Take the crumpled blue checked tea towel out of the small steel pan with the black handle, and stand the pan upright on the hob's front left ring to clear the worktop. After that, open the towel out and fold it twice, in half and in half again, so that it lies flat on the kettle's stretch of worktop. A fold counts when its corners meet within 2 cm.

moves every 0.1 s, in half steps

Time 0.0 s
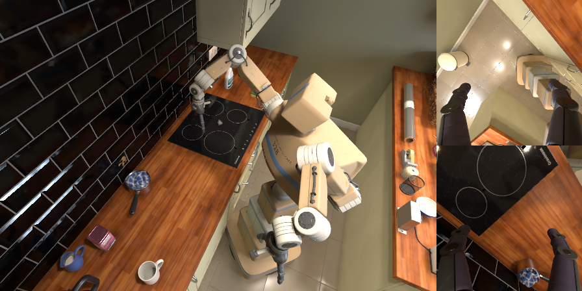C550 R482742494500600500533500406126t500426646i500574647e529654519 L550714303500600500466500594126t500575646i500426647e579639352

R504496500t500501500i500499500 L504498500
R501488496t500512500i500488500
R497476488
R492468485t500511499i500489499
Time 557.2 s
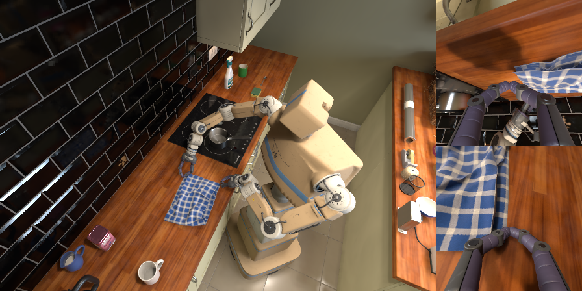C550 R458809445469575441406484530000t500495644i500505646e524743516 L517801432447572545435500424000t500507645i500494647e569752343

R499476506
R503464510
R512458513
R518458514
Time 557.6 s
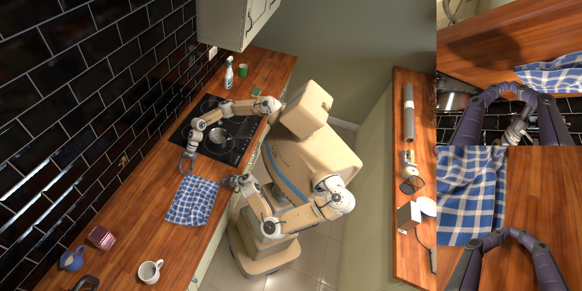C550 R458802447469575442406484530000t500495644i500505646e524740519 L517801432447572545435500424000t500507645i500494646e569752343

R532466514
R546476516t500516490i500472482
R552484516t500509494i500481489
R546486514t500503498i500491496
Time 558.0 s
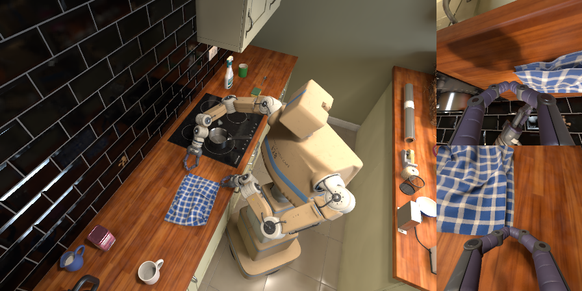C550 R467798451469575442406484530000t500494644i500505646e528737527 L518801432447572545435500424000t500507645i500494646e569752343

R529492506t500499500i500497499
Ri500498499
Rt500500499
R502496500
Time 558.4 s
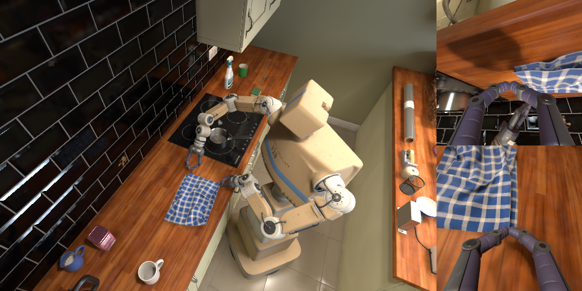C550 R469798451469575442406484530000t500492645i500505646e530737530 L517801432447572545435500424000t500507645i500494646e569752343

R506498499
R513510492
R520524485
R524532483
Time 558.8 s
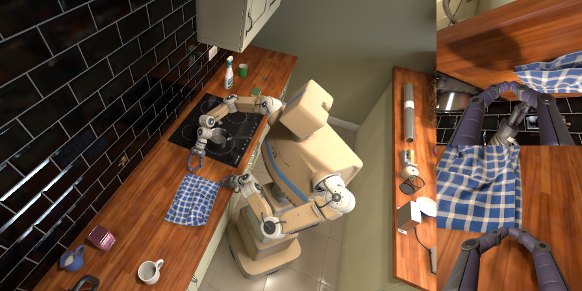C550 R472801449469575442406484530000t500491645i500505646e531738529 L517801432447572545435500424000t500507645i500494646e569752343

R520530483
R511526489
R503522492
R497514494
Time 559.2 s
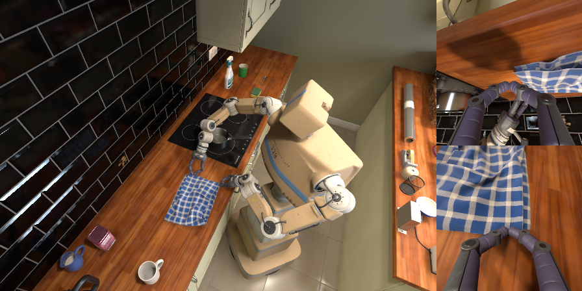C550 R473807447469575442406484530000t500491645i500505646e532742528 L517801432447572545435500424000t500507645i500494646e569752343

R493508493t500502500i500497499
R487502494t500507498i500491496
R485498494t500516493i500477487
R485496494t500524486i500466476
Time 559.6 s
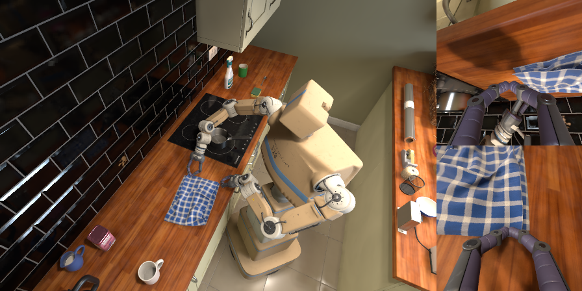C550 R470808446469575441406484530000t500493645i500504646e531743525 L517801432447572545435500424000t500507645i500494646e569752343

R485498494
R485496494t500523486i500466476
R483496494t500523487
R485496494
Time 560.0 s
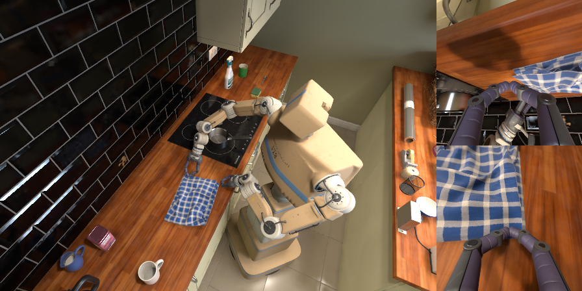C550 R466808445469575441406484530000t500494644i500504646e528743522 L517801432447572545435500424000t500507645i500494646e569752343

R485496494
R485492496t500523487i500465476
R488486501
R495478511
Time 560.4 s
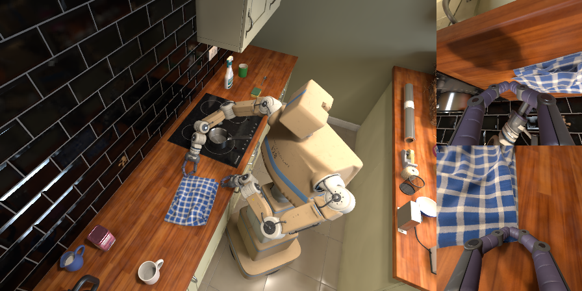C550 R462807445469575441406484530000t500495644i500505646e527743520 L517801432447572545435500424000t500507645i500494646e569752343

R503474524
R510472533
R513472543
R516472544
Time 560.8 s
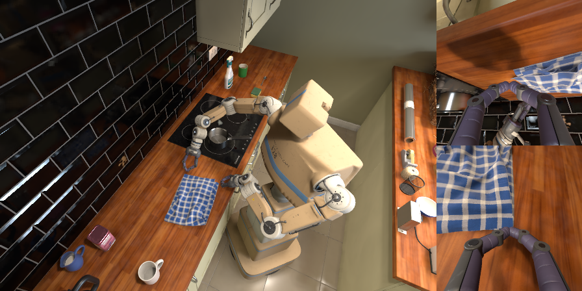C550 R464801453469575442406484530000t500495645i500505646e528739526 L518801432447572545435500424000t500507645i500494646e569752343

R513476539
R509484521t500520489i500468479
R505492507t500513492i500476486
Rt500507496i500486493
Rt500500499i500496498
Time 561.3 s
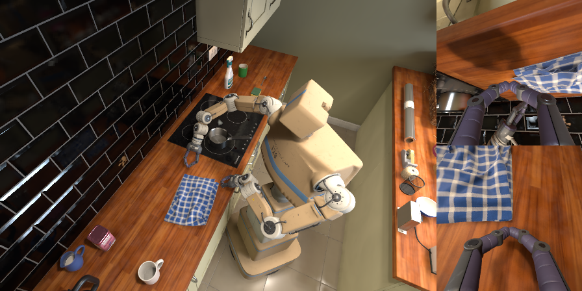C550 R465799457469575442406484530000t500494645i500505646e531736530 L517801432447572545435500424000t500507645i500494646e569752343

R504496498500500498500t500499500i500498499 L502498498
R513494494499500488500t500500499 L497498490500506500500
R525494489495500478500 L491498479500514500500
R530494484492500471500 L486498471500520500500
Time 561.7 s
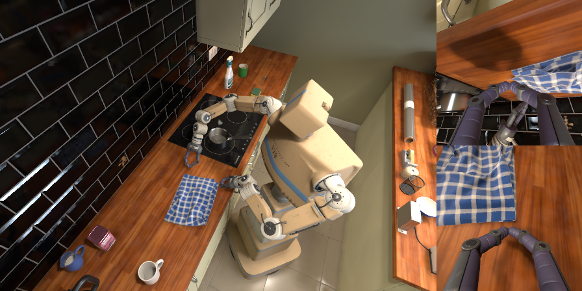C550 R468799456475576440405492530000t500492645i500505646e529736529 L516801430449572547432500427000t500507645i500494646e569751341

R538494481490500467500e480492482 L484498468500520500500
R549492476493500473500 L480500468500516500500
R563492470496500480500 L477502464500512500500
R578496464 L477504464
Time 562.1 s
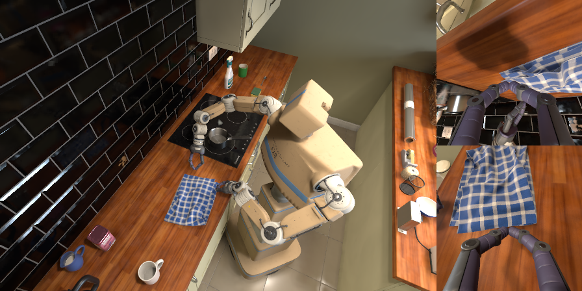C550 R477798451489576436406512531000t500491645i500505646e528736528 L512802424455572553424500435000t500507645i500494646e567747335

R588496459 L475504463
R587498457 L476506467
R579500458 L478508470
R566502460 L483508478
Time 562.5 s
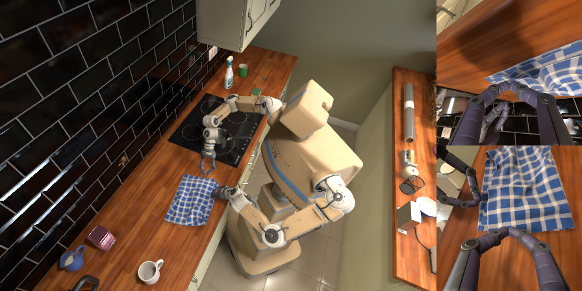C550 R494798442490576436406513531000t500491645i500505646e533739531 L506804417456572553423500436000t500507645i500494646e567746332

R552504465i500497499 L490506487
R546508466 L493506491
R542510469 L495508495
R533510470t500502499 L498510496
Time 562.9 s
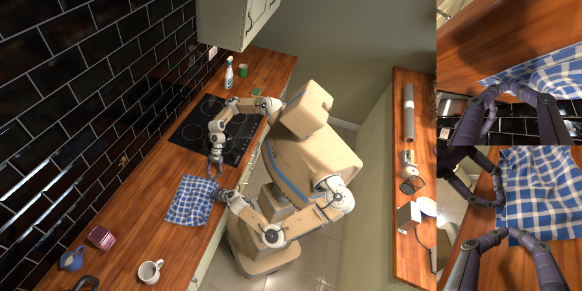C550 R504801435490576436406513530000t500491645i500505646e534743529 L504806415456572553423500436000t500507645i500494646e567746332

R523512473 L500510496
R513514476 L500512496
R508514481t500502500 L500514498t500489495i500518491
Lt500480489i500531481
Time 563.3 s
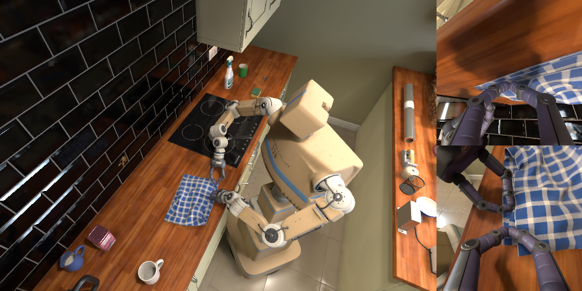C550 R507804430490576436406513530000t500491645i500505646e535747526 L503809415456572553423500436000t500506644i500495646e568747333

R503502496i500496498 L504502498t500482490i500528483
R502498500500500500500 Lt500481490i500530482
L504502498500500500500t500478488i500533479
R502498498 Lt500476486i500536475
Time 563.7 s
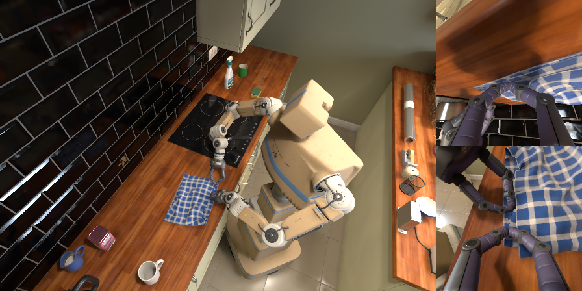C550 R507804430490576436406514530000t500492645i500505646e535747525 L503809415456572554423500436000t500505644i500496646e568747333

R501506494
R499516490 Lt500476486
R501518490
R501514496 Li500537475
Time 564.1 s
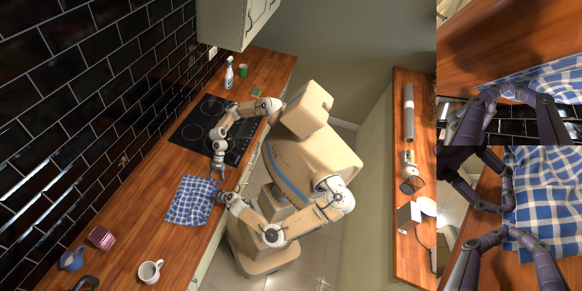C550 R506808428490576436406514530000t500492645i500505646e535749524 L503809415456572554423500436000t500505644i500496646e568747333

R504508498
R504504500t500507497i500490495 Lt500476486
R504500503t500516492i500477487
R505500507t500524486i500466477 Lt500475486
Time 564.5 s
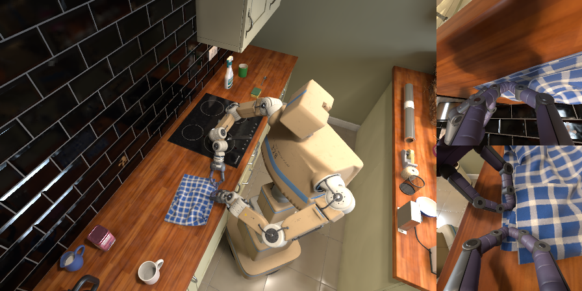C550 R507809429490576436406513530000t500493645i500504646e536749524 L503809414456572554423500436000t500505645i500496647e568747333

R507500511t500524486i500466476
R508498513
R508498513
R510498513
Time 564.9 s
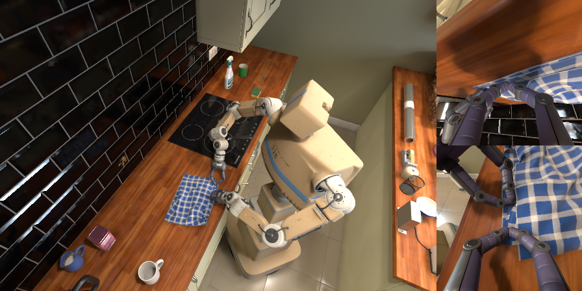C550 R508809431490576436406513530000t500494644i500504645e537748526 L503809414455572554423500436000t500505645i500495647e568747333

R510498513t500524487i500466477
R507498511
R505494507
R505488505i500465476
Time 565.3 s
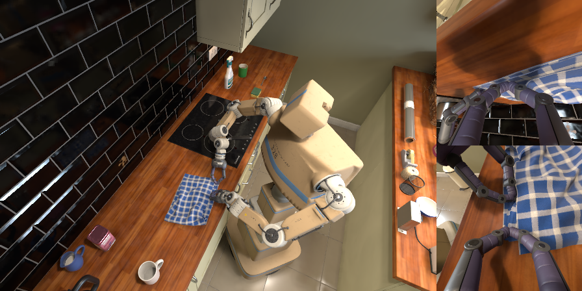C550 R509808434490576436406513530000t500495645i500505646e538747528 L503809414455572554423500436000t500505645i500495647e568747333

R503480510t500523486
R502474518
R504474530
R504476536
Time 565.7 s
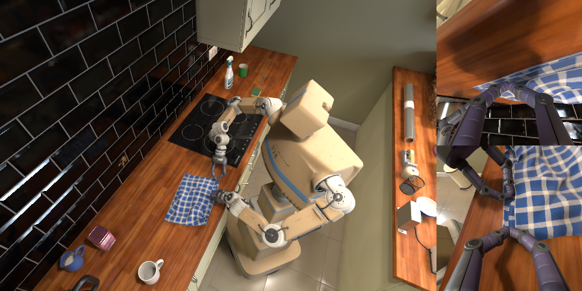C550 R509804438490576436406513530000t500495645i500505646e538744532 L503809414455572554423500436000t500505645i500495647e568747333

R505478542
R503482542t500517490i500472482
R503490526t500511494i500481489
Rt500504497i500491495
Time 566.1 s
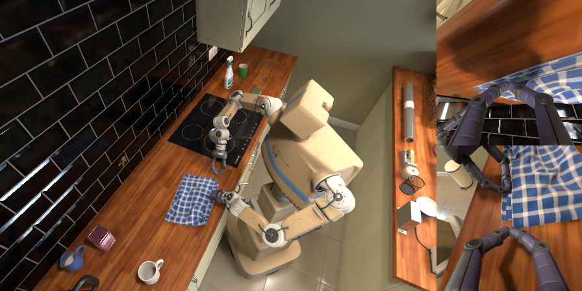C550 R509801445490576436406513530000t500494645i500505646e541737538 L503809414455572554423500436000t500505645i500495647e568747333

Rt500500499i500497498
Rt500500499i500497499
Ri500497499 Li500538474
Rt500501499
hold
R500498500
hold
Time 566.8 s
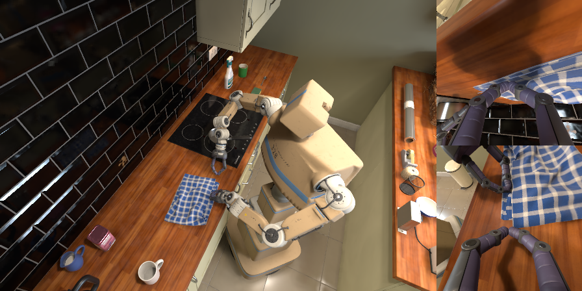C550 R509801445490576436406514530000t500491645i500505646e541737538 L503809414455572554423500436000t500505645i500495647e568747333

hold
hold
R495510493
R486522486
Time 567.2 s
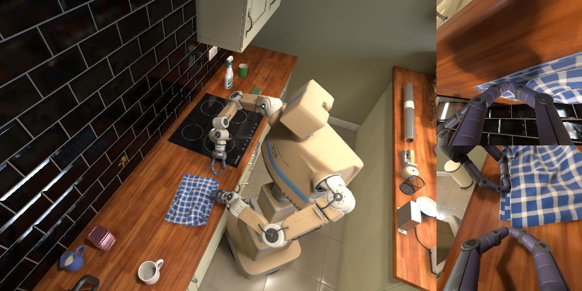C550 R508803444490576436406514530000t500491645i500505646e540738537 L503809414455572554423500436000t500505645i500495647e568747333

R486526484
R490522487500500500500t500502499
R495518493
R498514496
